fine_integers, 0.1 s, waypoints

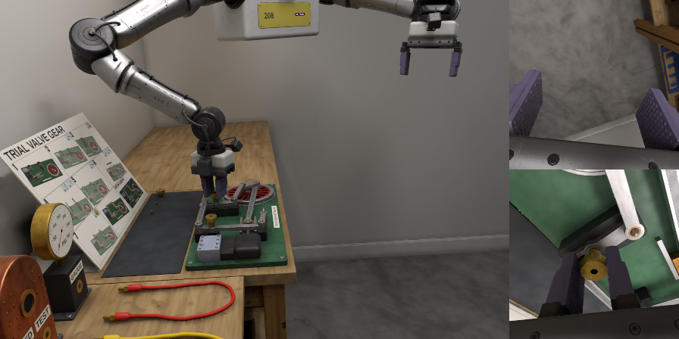R 261 -399 75, 0 0 -100, 87 50 0, 25. L 572 6 344, 2 -15 -99, -94 -35 3, 94. Base. Camera 1132 -890 450, -78 55 -31, 59 80 -6
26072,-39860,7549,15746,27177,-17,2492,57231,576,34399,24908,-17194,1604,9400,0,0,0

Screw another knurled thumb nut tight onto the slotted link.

26145,-39860,7464,23437,20839,25,35,57256,585,34410,24913,-17197,1605,9400,4,8,2
